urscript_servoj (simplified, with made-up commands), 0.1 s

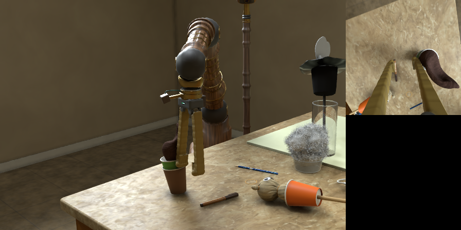R joints 4 45 54 -2 79 -129, 1106 -94 124, 3 -4 -100, -81 -58 0, 70. Camera 2512 -34 669, -96 -7 -26, -7 100 -4
servoj([0.0752, 0.7831, 0.9395, -0.0393, 1.3853, -2.2580])
rq_move(128)

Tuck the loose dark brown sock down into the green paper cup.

servoj([0.0773, 0.7822, 0.9400, -0.0392, 1.3859, -2.2600])
